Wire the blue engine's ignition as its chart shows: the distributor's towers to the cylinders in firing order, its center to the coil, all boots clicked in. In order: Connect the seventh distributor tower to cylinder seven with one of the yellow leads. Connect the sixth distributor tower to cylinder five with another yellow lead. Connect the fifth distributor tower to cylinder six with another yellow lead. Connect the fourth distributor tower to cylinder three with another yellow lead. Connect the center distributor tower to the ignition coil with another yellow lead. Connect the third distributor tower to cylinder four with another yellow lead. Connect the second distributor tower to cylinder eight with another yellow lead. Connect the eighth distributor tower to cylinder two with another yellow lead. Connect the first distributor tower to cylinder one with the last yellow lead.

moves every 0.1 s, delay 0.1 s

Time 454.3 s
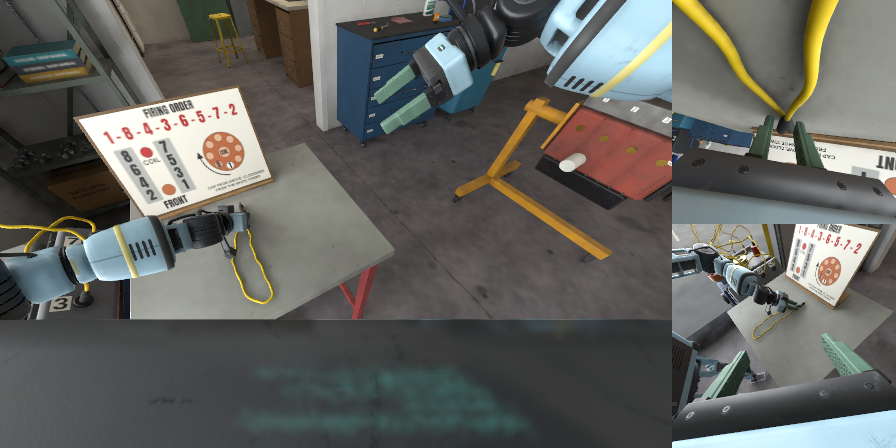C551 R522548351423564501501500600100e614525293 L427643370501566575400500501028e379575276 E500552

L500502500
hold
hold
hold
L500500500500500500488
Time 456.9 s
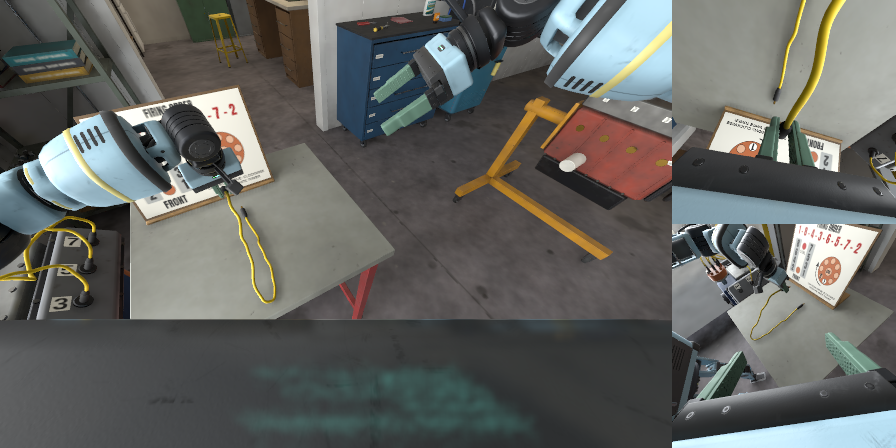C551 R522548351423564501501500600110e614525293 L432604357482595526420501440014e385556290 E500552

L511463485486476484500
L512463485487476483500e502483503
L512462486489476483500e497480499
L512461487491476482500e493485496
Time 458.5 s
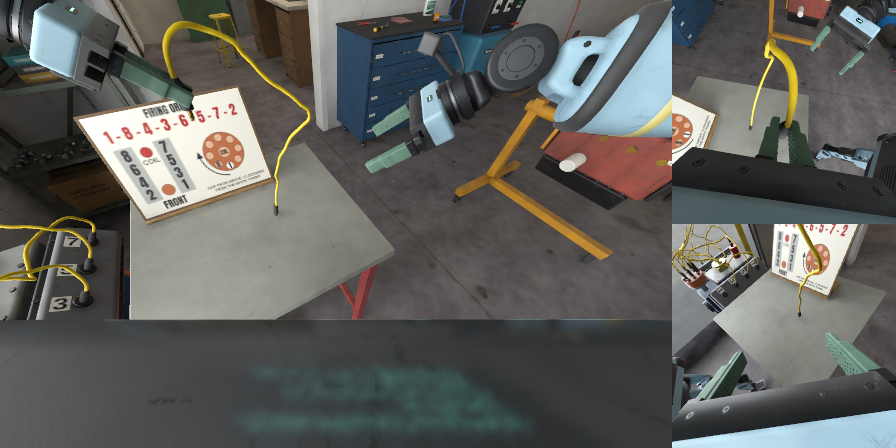C551 R519562341425564516521500598110e622525286 L450536338565568533546500411014e371543275 E500552

R495526483500511500500 L501456500
R495525483500510500500 L500457500
R496522484500509500500e491476498 L500460500
R496520486500508500500e492482500 L500464500
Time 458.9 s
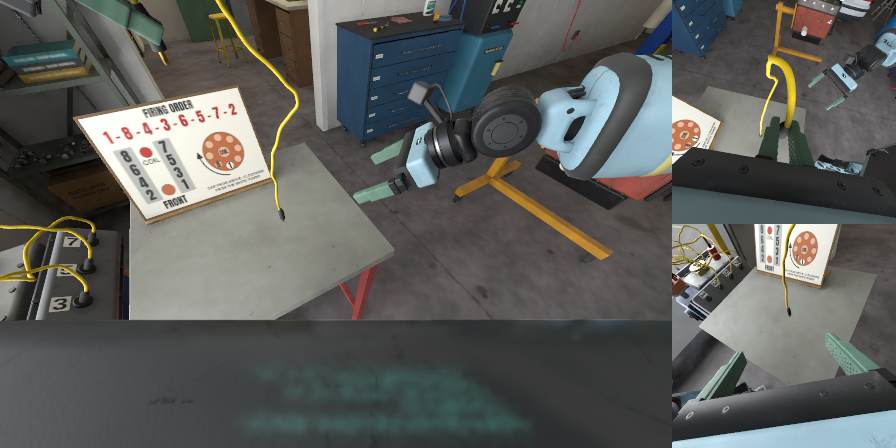C551 R517573334429564528536500593110e622520283 L451517338566566537549500413014e374534279 E500552

R496517487500507499500e499502503 L500465500
R497517488500507499500e503521506 L500463500
R499514492500506500500 L501466500
R499508495500504501500 L501474500
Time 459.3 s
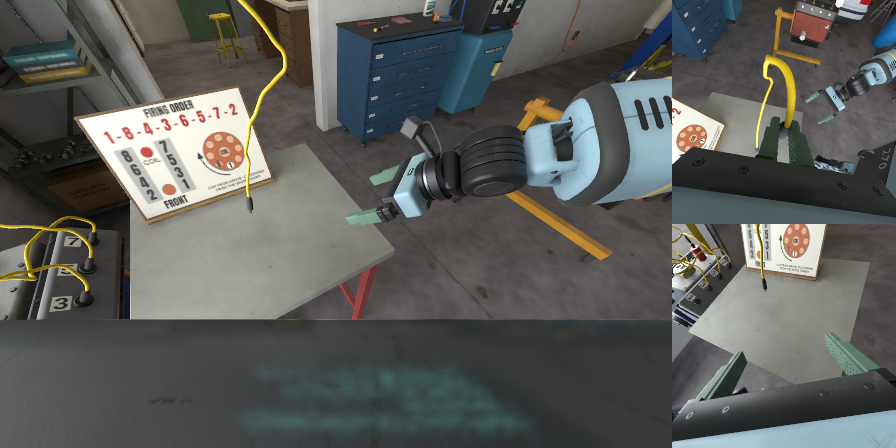C551 R515581328433565535546500589110e621520285 L451502338566566537549500413014e381525283 E500552

R499505497500503500500 L500485500
hold
hold
hold
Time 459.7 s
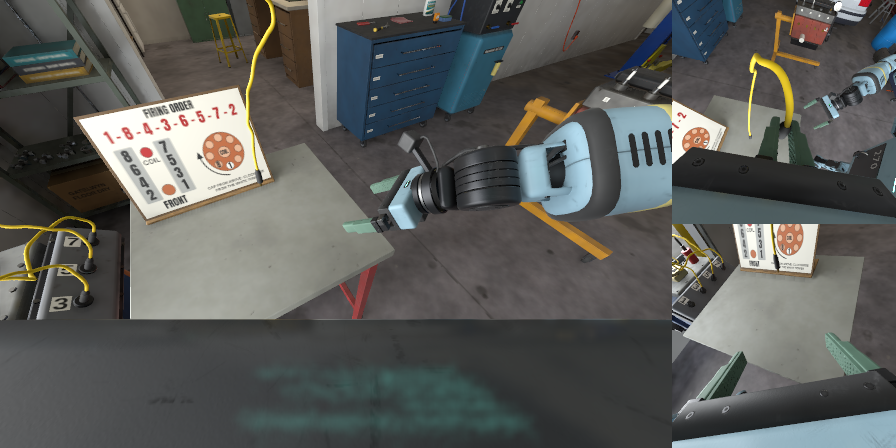C551 R515584327434565538550500586110e622525286 L451494338566566537549500413014e384520285 E500552

hold
hold
hold
hold
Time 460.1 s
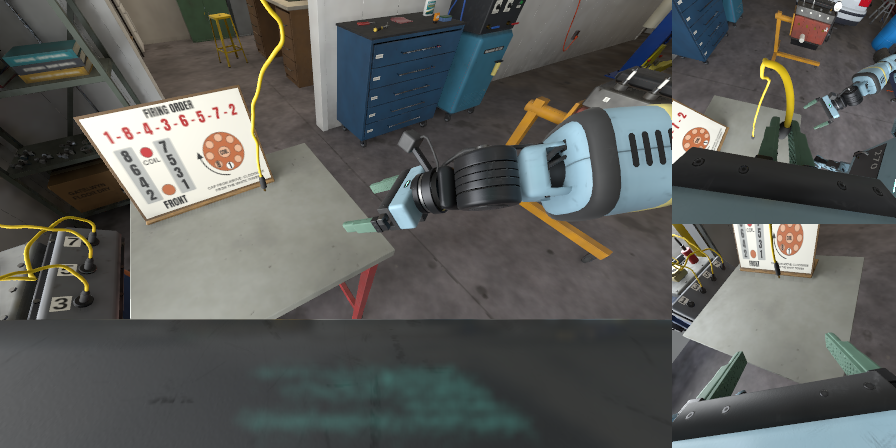C551 R515584327434565538550500586110e622525286 L451494338566566537550500413014e384520285 E500552

hold
hold
hold
hold
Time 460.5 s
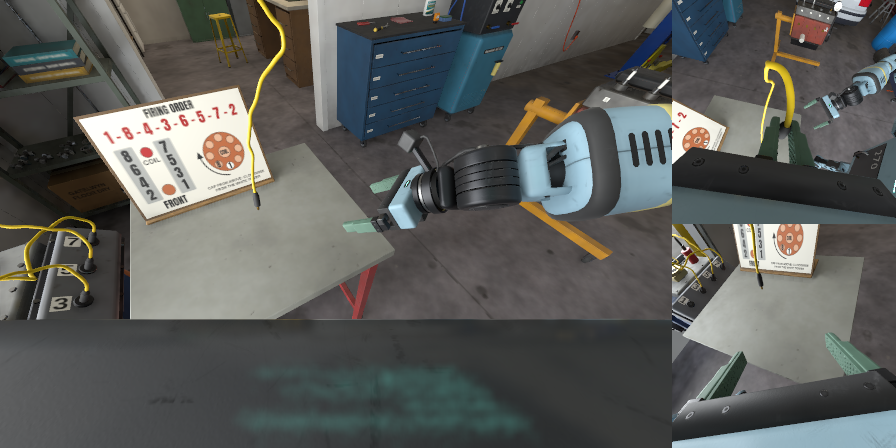C551 R515584327434565538550500586110e622525286 L451494338566566537550500413014e384520285 E500552

hold
hold
hold
hold
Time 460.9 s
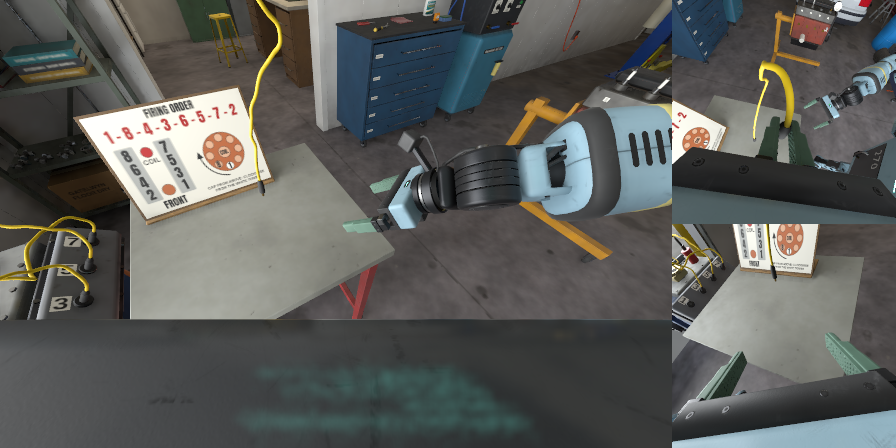C551 R515584327434565538550500586110e622525286 L451494338566566537550500413014e384520285 E500552

hold
hold
hold
hold
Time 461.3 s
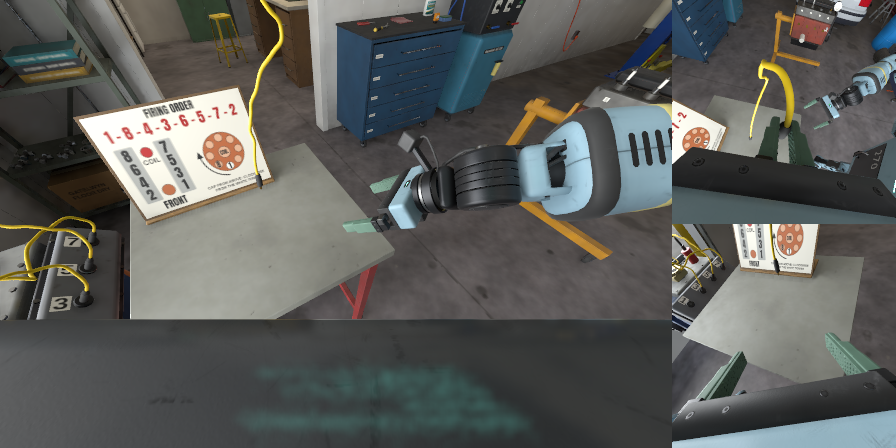C551 R515584327434565538550500586110e622525286 L451494338566566537550500413014e384520285 E500552

hold
hold
hold
hold
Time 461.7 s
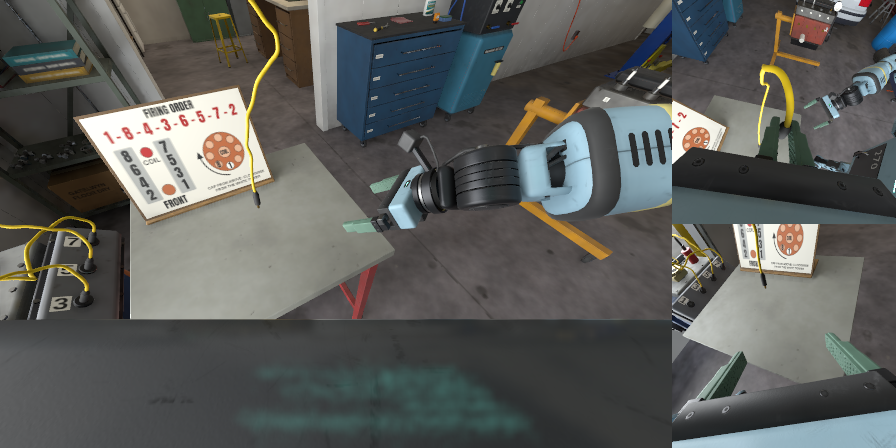C551 R515584327434565538550500586110e622525286 L451494338566566537550500413014e384520285 E500552

hold
hold
hold
hold
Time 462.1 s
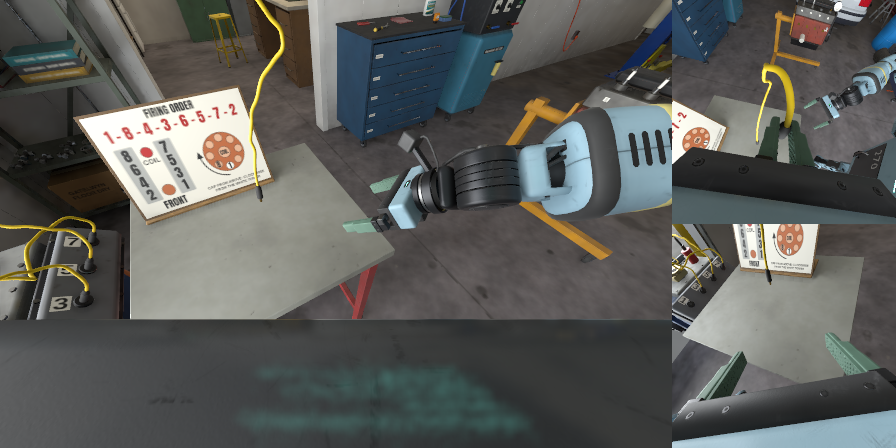C551 R515584327434565538550500586110e622525286 L451494338566566537550500413014e384520285 E500552

hold
hold
hold
hold
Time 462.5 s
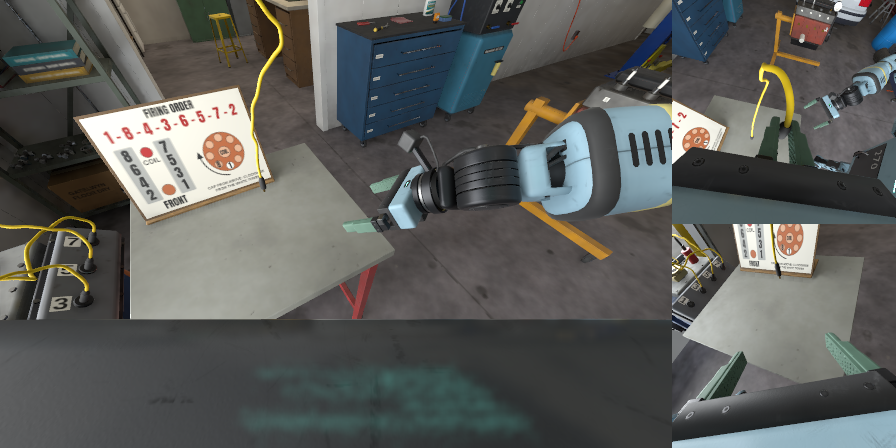C551 R515584327434565538550500586110e622525286 L451494338566566537550500413014e384520285 E500552

hold
hold
hold
hold
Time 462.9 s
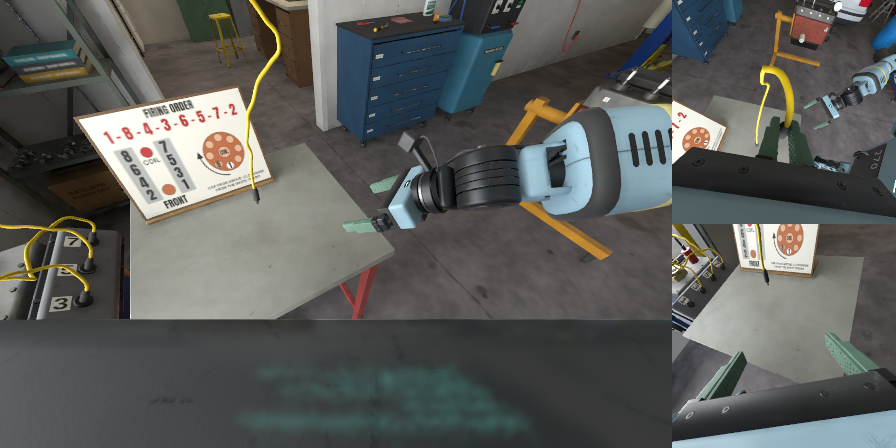C551 R515584327434565538550500586110e622525286 L451494338566566537550500413014e384520285 E500552

hold
hold
hold
hold
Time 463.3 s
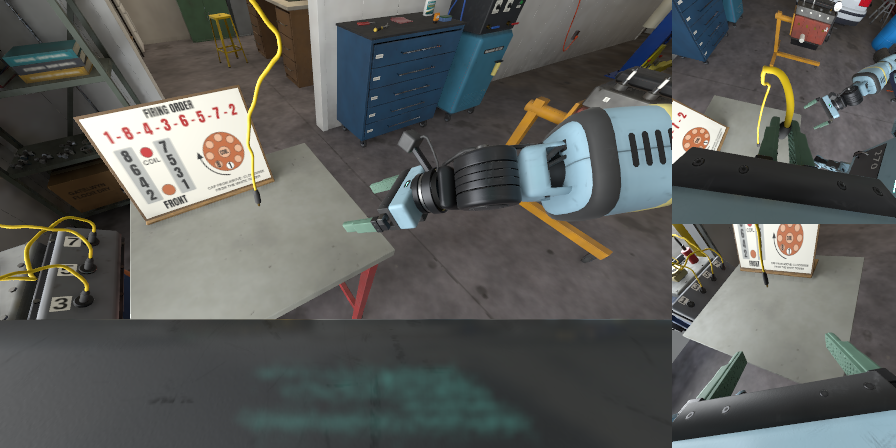C551 R515584327434565538550500586110e622525286 L451494338566566537550500413014e384520285 E500552

hold
hold
hold
hold
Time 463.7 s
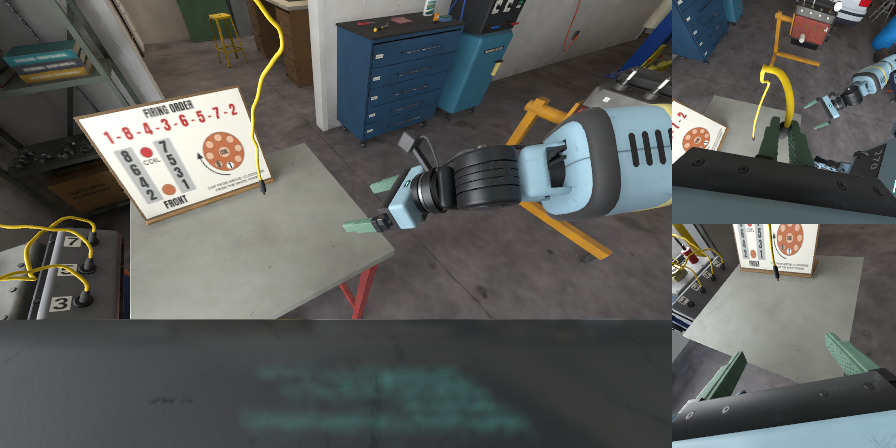C551 R515584327434565538550500586110e622525286 L451494338566566537550500413014e384520285 E500552

hold
hold
hold
hold
